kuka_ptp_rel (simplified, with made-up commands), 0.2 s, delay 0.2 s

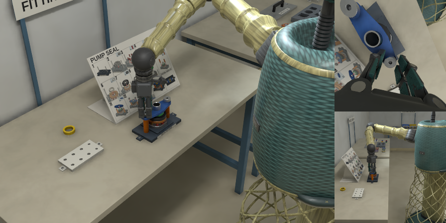R joints 121 75 45 131 87 74 61, 523 -371 122, -1 0 -100, 13 99 0, 37. Torso joints 729. Base. Camera 590 1016 1112, -9 -81 -58, -99 11 0

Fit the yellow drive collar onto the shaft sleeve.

PTP_REL {A1 0.15, A2 -1.83, A3 0.61, A4 -3.00, A5 1.94, A6 -0.35, A7 -2.73}
